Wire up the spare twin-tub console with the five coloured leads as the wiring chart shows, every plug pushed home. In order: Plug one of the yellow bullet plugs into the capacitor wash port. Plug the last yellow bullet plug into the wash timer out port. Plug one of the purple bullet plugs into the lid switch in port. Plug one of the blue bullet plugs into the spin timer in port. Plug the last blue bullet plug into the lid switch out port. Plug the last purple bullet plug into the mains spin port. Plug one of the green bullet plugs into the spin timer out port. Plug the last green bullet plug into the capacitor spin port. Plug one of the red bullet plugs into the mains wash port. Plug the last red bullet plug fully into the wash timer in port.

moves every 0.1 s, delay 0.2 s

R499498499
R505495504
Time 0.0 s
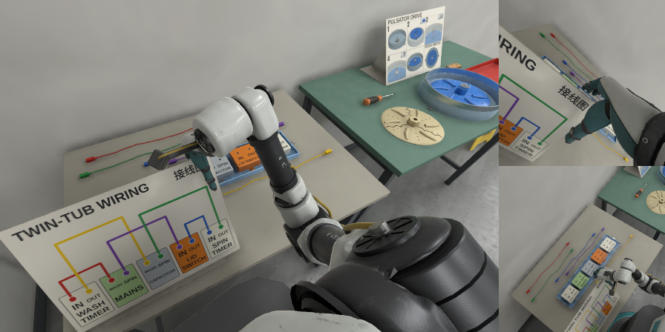C550 R470608340500600500444500583096t515488623i521606624m504606625r487607622l472604602e532620305

R514491513
R523486522
R529482528
R527482526
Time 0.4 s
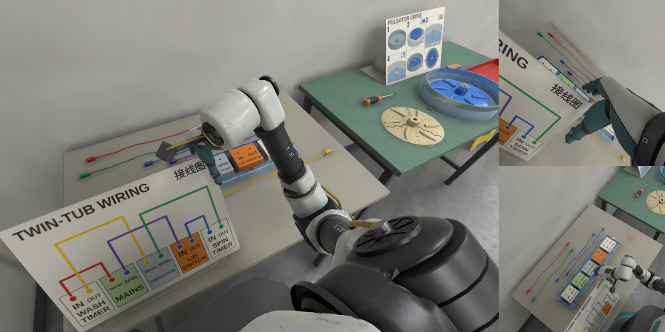C550 R476605346500600500444500583096t515488623i521606624m504606625r487607622l472604602e543613313

R522485521
R513490512
R505494504
hold
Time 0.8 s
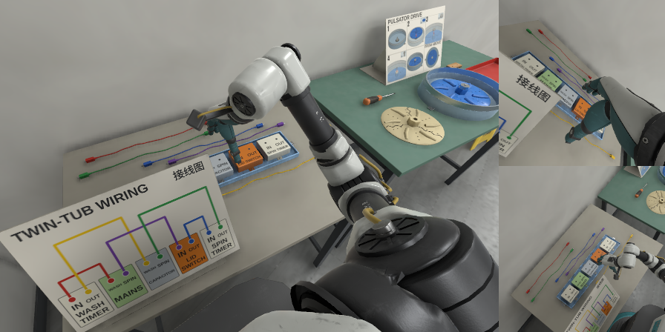C550 R485599355499600500444500583096t515488623i521606624m504606625r487607622l472604602e557601320

hold
hold
hold
hold
R498498498
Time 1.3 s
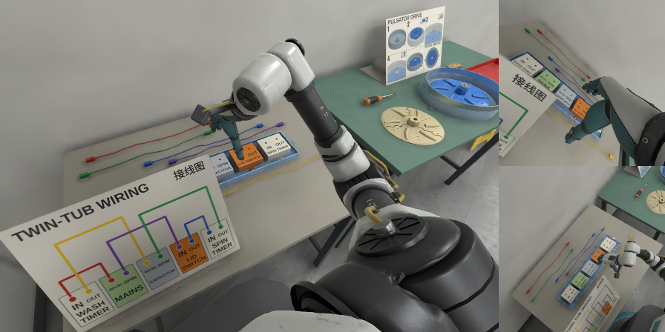C550 R486599355500600500444500583096t515488623i521606624m504606625r487607622l472604602e558601320

hold
hold
hold
hold
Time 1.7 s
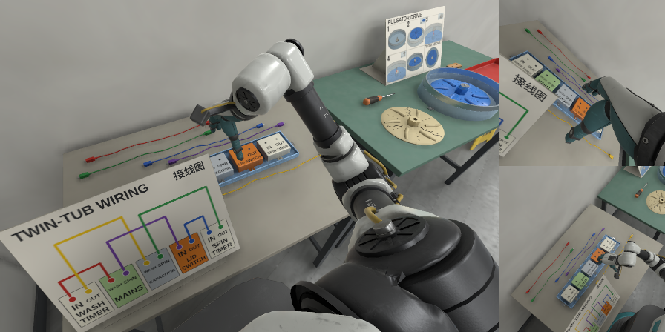C550 R485599355500600500444500583096t515488623i521606624m504606625r487607622l472604602e558601321

Ri499500500m500492500r500498500
Ri497500500m500470494r500475500l501490505
Ri495500500m501448474r501445484l504460505
Ri495500500m502450454r502442458l507438483
Rm502472458r502464448l506450456
Rr501489463l503478457
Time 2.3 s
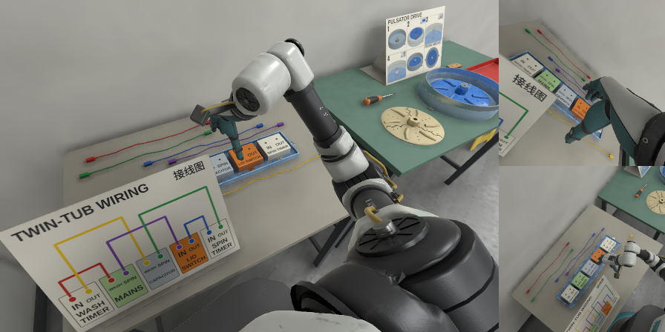C550 R485599355500600500444500583080t515488623i517605624m505561608r488562613l475575609e558601320

Rr501499485l500499478
Rr501500496l500500494
Rr500500499l501500498
Rl501500498
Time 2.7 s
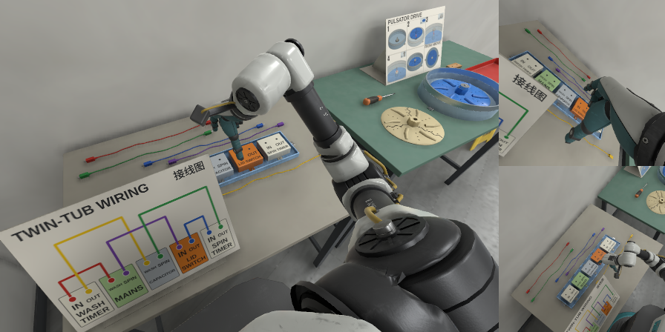C550 R485599355500600500444500583072t515488623i515605624m506544575r490540567l479539563e558601321

hold
Rl500500498
hold
hold
Rl500500499
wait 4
R500502505496503504500t500506502i500488502
R500506511492505508500t500512502i500483502
R500509515488508511500t500511501i500485501
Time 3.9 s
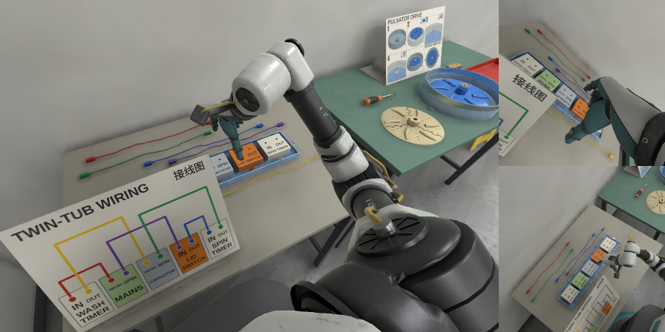C550 R485599355499600500444500583072t515488623i515605624m506544575r490540566l478539560e559601320

R500510515486510514500t500511500i500489500
R499510515484513517500t500509500i500489500
R499510514483515518500t500510500i500489500
R498509513482516518500t500510500i500489500
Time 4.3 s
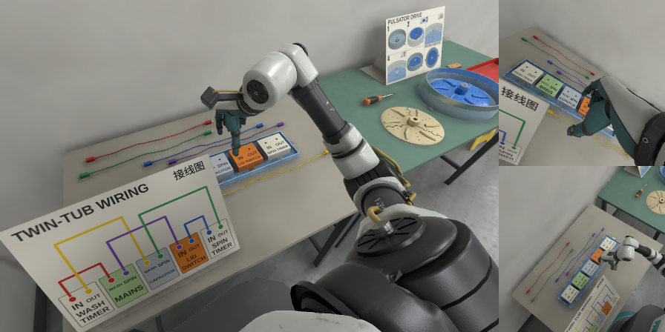C550 R485603361480596482455507589047t515502625i515585626m506544575r490540566l478539560e567598319

R498509512481517519500t500509500i500488500
R499508511481518518500t500509500i500494500
R499508510482518518500t500509500i500494500
R499508509482518518500t500510500
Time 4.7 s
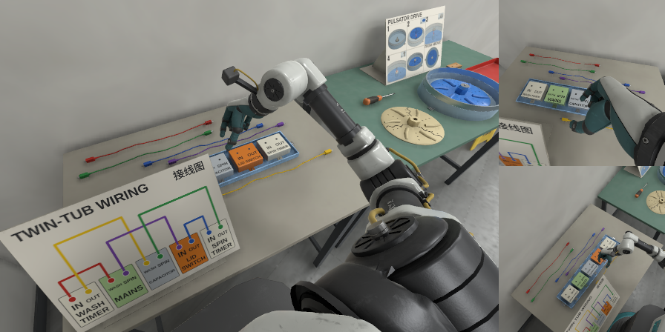C550 R483607366449579466473522594028t515514625i515570626m506544575r490540566l478539560e573597316

R499508508481518517500t500504499i500493499m500500499
R500508508481518517500t501519495i503479494m500500497r500500498l500501498
R500508508481518517500t500506499i501495499m500500499r500500499l501500500
R501510509481519517500t501515496i502490496m500500498r500500498l501500498
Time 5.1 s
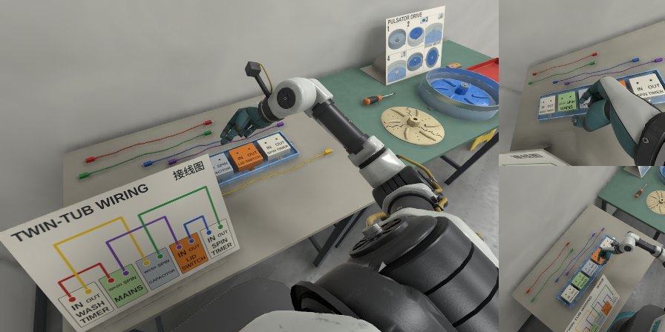C550 R482610371423553465489543590015t515524624i515564625m506544574r490540566l478539560e577598311

R501510509482519517500t499494502i498512503m500500502r500500501l500500501
R503512509482519517500l500500501
R504512509482519518500
R506513509483520518500t500497501
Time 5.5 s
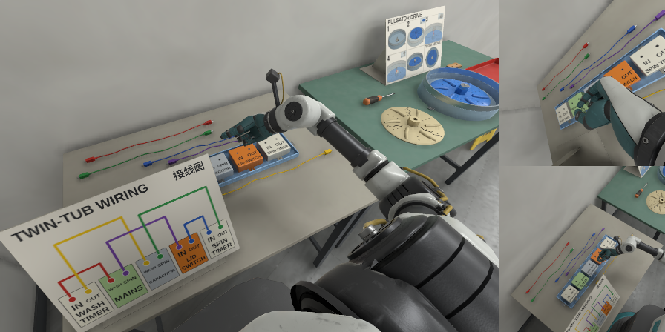C550 R482613375405522479498565576004t515533623i516559624m506544573r490540565l479539559e579601306

R507514510484521518500
R509515511486521518500
R510515512488522518500
R513515512491524518500
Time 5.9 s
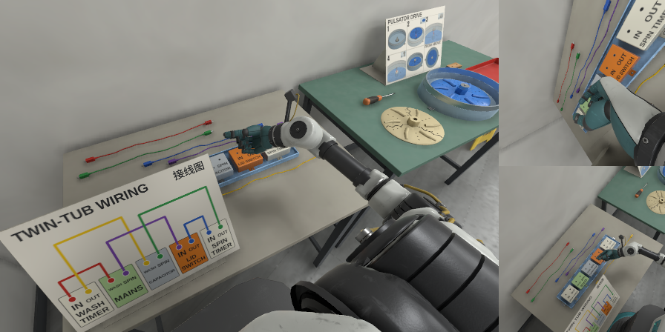C550 R485618381400494506499581558012t515527625i515565626m507544575r490540566l479539560e580606298

R515515513494525518500
R518513512496527517500
R521510511497528516500
R523507510499528516500
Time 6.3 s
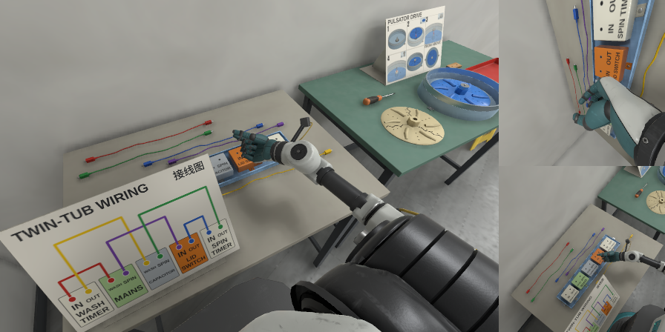C550 R492624388413471541494587549012t515527625i515565626m507544575r490540566l479539560e577614289

R525505509499528516500
R527502507499528516500
R529500506498527517500
R530499505497525519500
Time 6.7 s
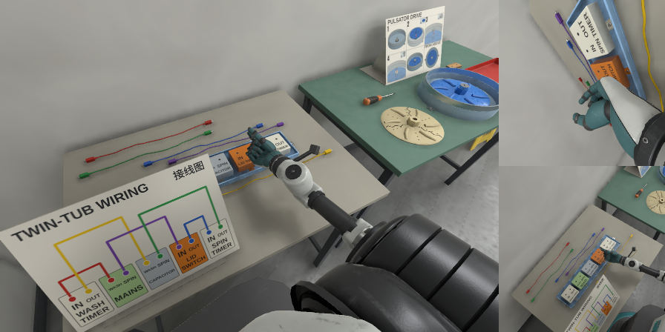C550 R505628394445456571494587549012t515527625i515565626m507544575r490540566l479539560e570621280

R532499505496524521500
R531500504495522523500
R531501504495520524500
R530502504495518526500
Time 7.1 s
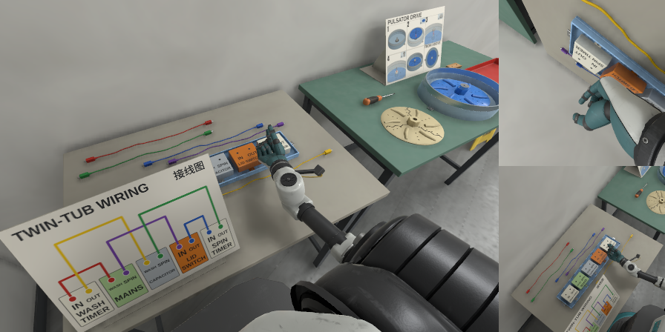C550 R520628396487451586487587548012t515527625i515565626m507544575r490540566l479539560e566624277

R528503504496517527500
R527504503497516527500
R526506503497516528500
R524506502497515528500
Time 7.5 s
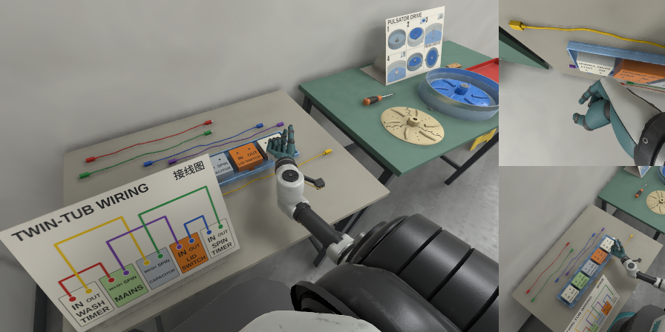C550 R534630398528459587467581548012t515527625i515565626m507544575r490540566l479539560e565624278

R521507502497514528500
R520507502498514528500
R519508502499514528500
R517508502499514528500
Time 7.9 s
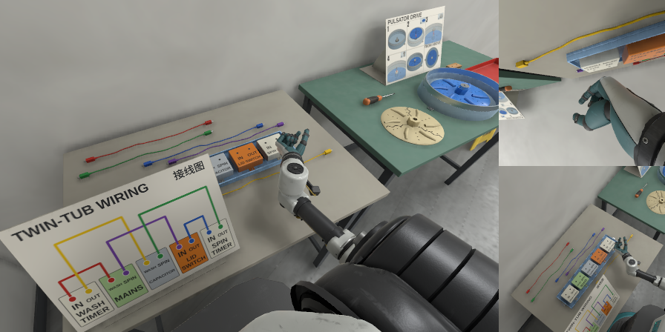C550 R546635399558481579447565555012t515527625i515565626m507544575r490540566l479539560e566623280

R515508502499514528500
R514507503500515528500
R513508503500515528500
R511508502501515528500
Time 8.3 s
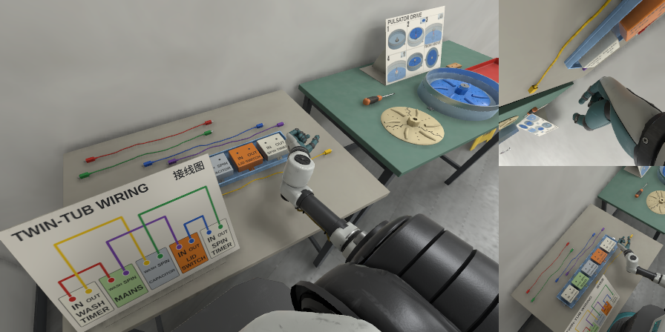C550 R554640399575510565437541566012t515527625i515565626m507544575r490540566l479539560e568621284

R510508502501515528500
R509508502501515525500
R507508502500514523500
R506509502500512519500
